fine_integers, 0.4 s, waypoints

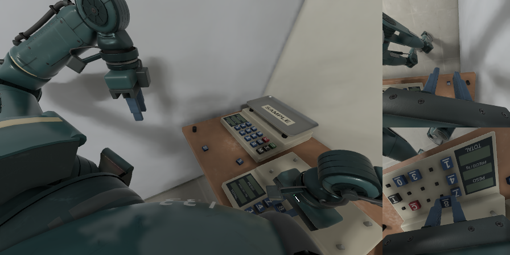R 319 -112 85, 0 1 -100, 65 76 1, 22. L 259 320 279, -1 -1 -100, 80 60 -2, 32. Base. Camera 98 45 495, 60 39 -70, 55 -84 0
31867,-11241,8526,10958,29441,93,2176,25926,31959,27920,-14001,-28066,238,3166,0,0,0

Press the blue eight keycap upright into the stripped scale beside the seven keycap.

31193,-12165,7133,9403,29977,93,990,25921,31955,27926,-14000,-28066,231,3166,-24,-2,-1
